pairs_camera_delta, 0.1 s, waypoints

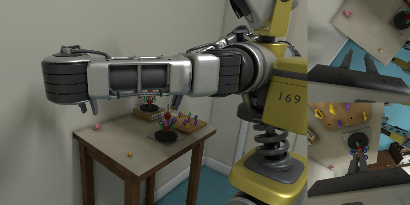R 92 21 967, -33 94 -1, 74 25 -63, 7. L -229 28 774, 6 79 61, 95 14 -27, 36. Base. Camera 454, 5 -95 -31

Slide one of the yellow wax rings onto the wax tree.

R: position x=-1 y=+5 z=-1 rotation rx=+0.0 ry=-0.5 rz=-0.4 grip=+1 | L: position x=+1 y=+0 z=+0 | base forward=+0 left=+0 turn_left=+0.0
